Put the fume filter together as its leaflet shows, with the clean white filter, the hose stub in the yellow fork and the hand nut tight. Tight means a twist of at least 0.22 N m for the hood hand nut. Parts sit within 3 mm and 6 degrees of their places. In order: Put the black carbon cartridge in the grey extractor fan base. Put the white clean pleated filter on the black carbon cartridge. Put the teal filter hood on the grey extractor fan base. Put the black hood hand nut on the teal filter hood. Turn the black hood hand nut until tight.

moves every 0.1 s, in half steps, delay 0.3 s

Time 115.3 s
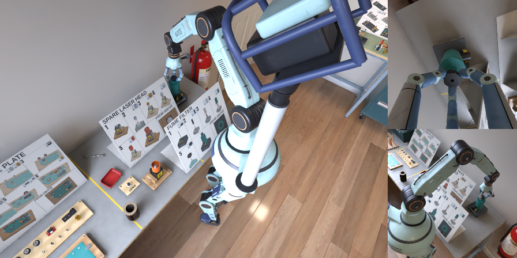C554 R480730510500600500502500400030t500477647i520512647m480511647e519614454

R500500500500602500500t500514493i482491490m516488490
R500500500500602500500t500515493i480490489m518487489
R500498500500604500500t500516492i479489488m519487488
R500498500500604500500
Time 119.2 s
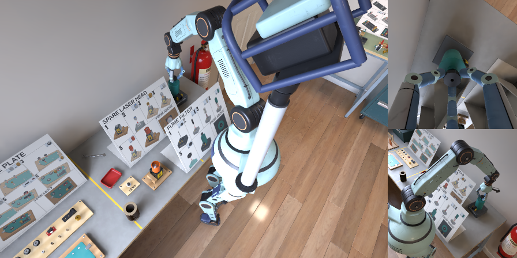C554 R480731510500600500574500433039t500472647i523514646m476513647e519614454

hold
R500500500500492500500
R500500500500456500500
R500500500500418500500
R500500500500402500500
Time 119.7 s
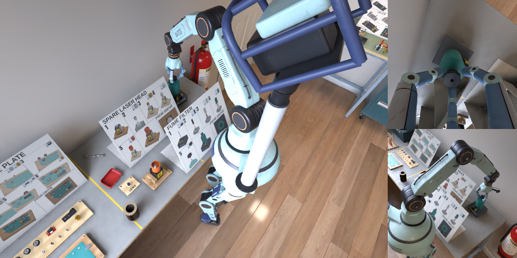C554 R480731510500600500575500433043t500471646i525515646m475514647e519614454

R500500500500398500500
R500500500500396500500
R500500500500396500500
R500500500500398500500
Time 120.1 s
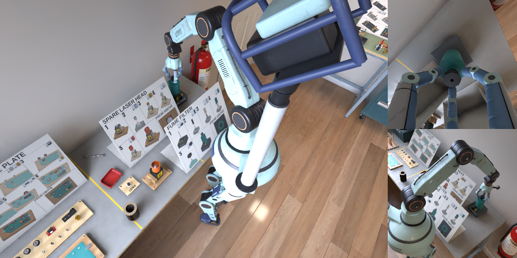C554 R480731510500600500599500487043t500471646i526515646m475515647e519614455

R500500500500396500500
R500500500500396500500
R500500500500398500500
R500500500500396500500
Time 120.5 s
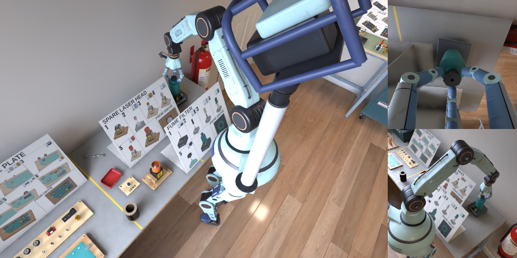C554 R480731510500600500579500561043t500471646i526515646m475515647e519614454

R500500500500396500500
R500500500500398500500
R500500500500396500500
R500500500500398500500
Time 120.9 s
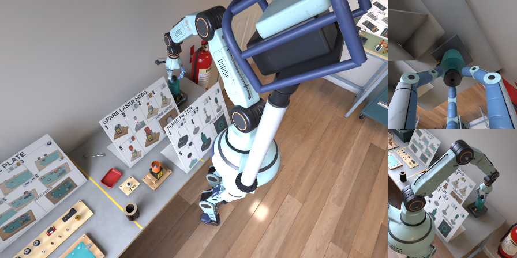C554 R480731510500600500513500599043t500471646i526515646m475515647e519614454

R500500500499396498500
R500500500499396498500
R500500500500396500500
R500500500500398500500
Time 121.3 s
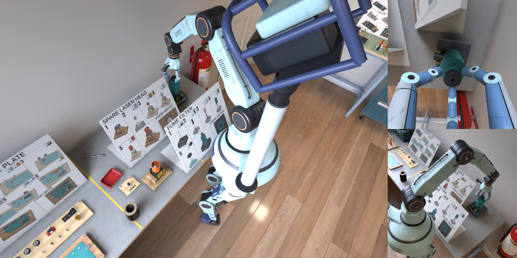C554 R480731510500600500439500579043t500471646i526515646m475515647e519614454

R500500500500398500500
R500500500500398500500
R500500500500398500500
R500500500500394500500
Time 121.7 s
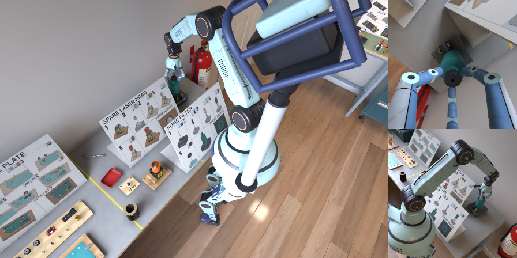C554 R480731510500600500401500513043t500471646i526515646m475515647e519614454

R500500500500396500500
R500500500502396499500
R500500500502398499500t500505500i496498500m504498500
R500500500500398500500
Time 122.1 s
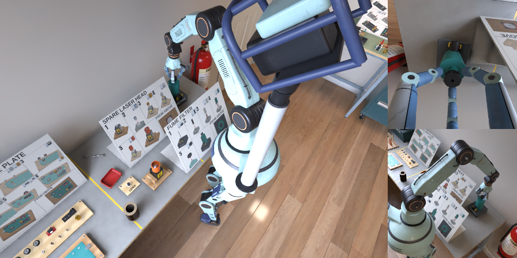C554 R480731510500600500421500439043t500471646i526515646m475515647e519614454

R500500500500404500500m504498500
R500500500500440500500t500505500i496498500m504497500
R500500500500480500500t500505500i496498500m504497500
Ri496498500m504497500
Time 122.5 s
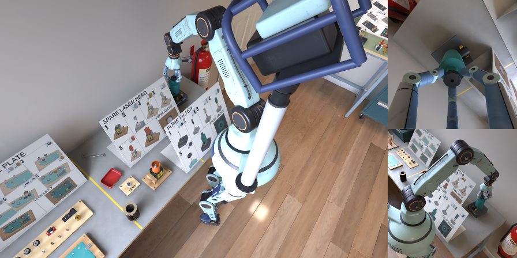C554 R480731510500600500485500401036t500475646i523513646m478513647e519614454

R500500500500500500500t500501500i499500500m501500500
R500500500500508500500t500506497i492495496m509495496
R500500500500544500500t500513494i484491492m517490491
R500500500500582500500t500518492i478487488m522487487
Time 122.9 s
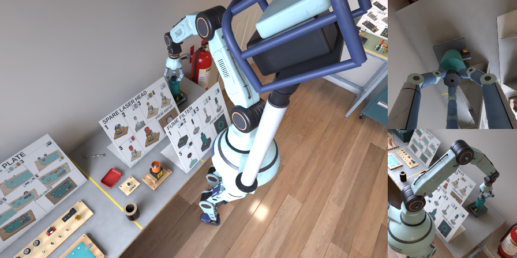C554 R480731510500600500503500400030t500478647i520512647m480511647e519614454

R500500500500598500500i479488488
R500500500500602500500t500516492i479489488
R500498500500604500500m520486488
R500498500500604500500
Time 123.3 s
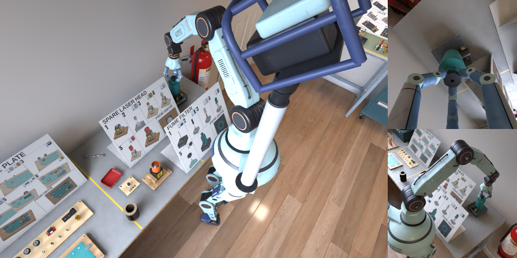C554 R480731510500600500462500407027t500480646i519510646m482512646e519614454

R500498500500604500500
R500498500500604500500
R500498500500604500500
R500498500501604502500
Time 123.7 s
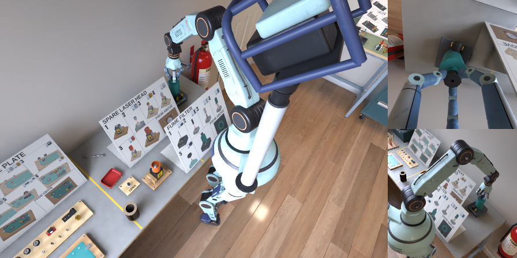C554 R480731510500600500408500461027t500480646i519511646m482512646e519614454

R501498502501602502500
R501498502500604500500
R501498502500604500500
R501498502500604500500i479490489m519485488
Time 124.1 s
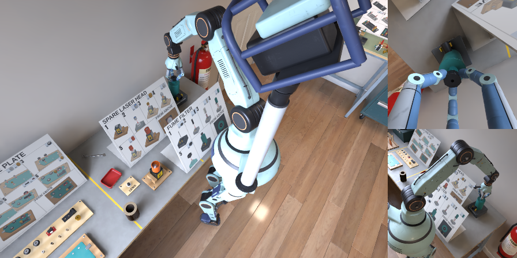C554 R480731510500600500411500545027t500480646i519511646m482512646e519614454

R501498502500604500500
R501498502501604502500
R502498499501604502500
R502498499500604500500
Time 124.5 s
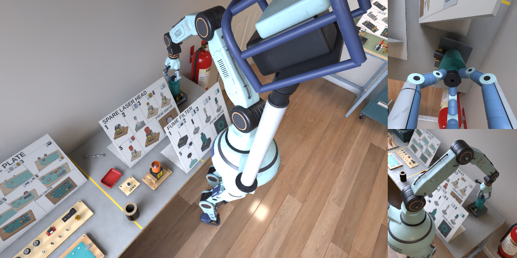C554 R479731510501600500469500595027t500479646i519511646m482511646e519614454

R502498499500602500500
R502498499500602500500
R502498499500602500500
R502498499500602500500
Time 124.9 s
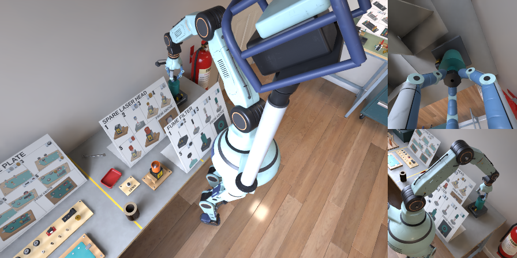C554 R479731510500600500537500593027t500479646i519511646m482511646e519614454

R502498499500604500500
R502498499500604500500
R502498499500606500500
R502498499500604500500
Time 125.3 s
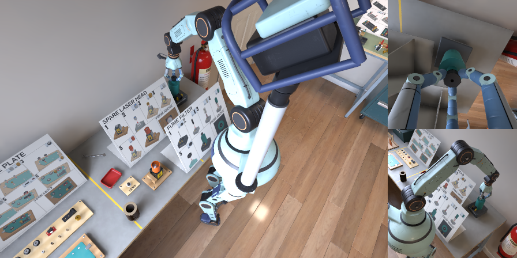C554 R479731510500600500591500541027t500479646i519511646m482511646e519614455

R500498500500602500500
R499498498500596500500
R499498498500560500500
hold
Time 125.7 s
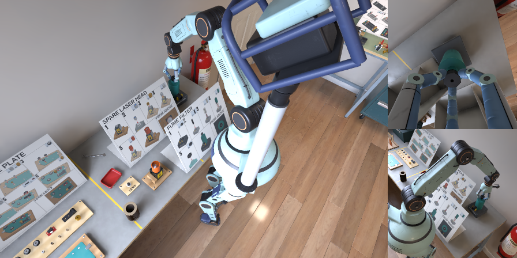C554 R480731510500600499589500455027t500479646i518511646m481511646e519614455

hold
hold
Rt500508497i489495495m510492495
Rt500499500i499500500m501500500
